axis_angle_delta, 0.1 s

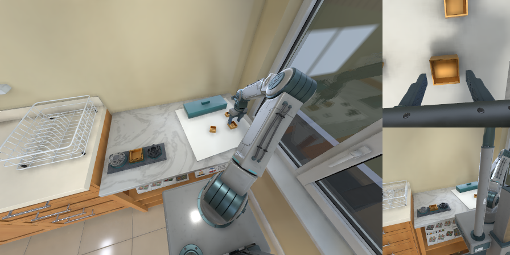R 503 -323 65, 1 -1 -100, 9 -100 1, 64. Base. Head -15 51. Camera -3 130 735, 61 -17 -77, -26 -96 0

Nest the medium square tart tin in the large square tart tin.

position: 0.0 0.1 -1.4; rotation: 0.35 0.85 0.39 0.1
base: 0.0 0.0 0.0
head: 0.1 0.0
